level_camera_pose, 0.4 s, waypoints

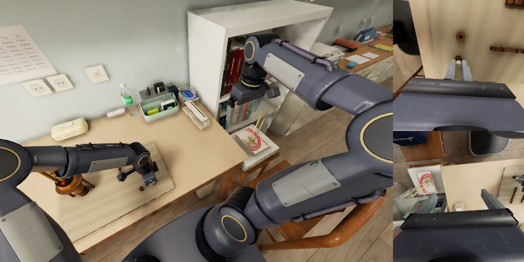R 169 377 412, 0 100 0, -87 0 -49, 110. L -208 676 283, 0 100 0, -49 0 87, 14. Base. Camera 1479, 0 76 65, 100 0 0
R542594353500600500413500451110 L448669321500600500451500587014 B500500500

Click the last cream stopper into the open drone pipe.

L440650316500600500451500587000
